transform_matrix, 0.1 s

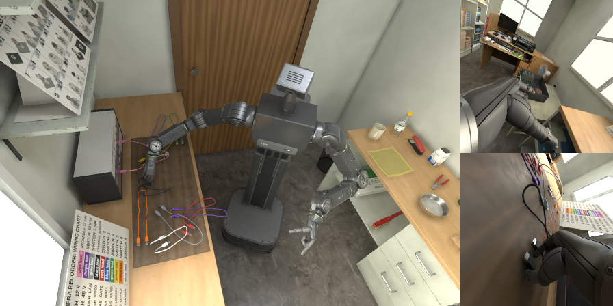R 296 -642 17, 14 -33 -93, 91 41 -1, 17, tips 13 19 104, 12 60 105, 5 37 63, -8 34 55, -18 32 50. L 501 180 201, 56 -74 -37, -76 -64 11, 61, tips 13 11 103, 13 -88 104, 5 -37 62, -8 -34 56, -18 -32 50. Base. Camera 1027 -56 1282, -64 -12 -76, -27 96 8
right matrix: -0.388 0.910 0.145 0.296 0.848 0.414 -0.331 -0.642 -0.361 -0.006 -0.932 0.017; gripper: 0.017; thumb: 0.013 0.019 0.104; index: 0.012 0.060 0.105; middle: 0.005 0.037 0.063; ring: -0.008 0.034 0.055; little: -0.018 0.032 0.050
left matrix: 0.320 -0.762 0.563 0.501 -0.218 -0.638 -0.739 0.180 0.922 0.114 -0.370 0.201; gripper: 0.061; thumb: 0.013 0.011 0.103; index: 0.013 -0.088 0.104; middle: 0.005 -0.037 0.062; ring: -0.008 -0.034 0.056; little: -0.018 -0.032 0.050
base: 0.000 0.000 0.000

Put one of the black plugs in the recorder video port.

right matrix: -0.386 0.911 0.145 0.296 0.849 0.412 -0.332 -0.641 -0.362 -0.005 -0.932 0.016; gripper: 0.015; thumb: 0.013 0.021 0.104; index: 0.012 0.058 0.105; middle: 0.005 0.037 0.062; little: -0.018 0.033 0.050
left gripper: 0.060; thumb: 0.013 0.010 0.103; index: 0.013 -0.089 0.104; ring: -0.009 -0.034 0.055
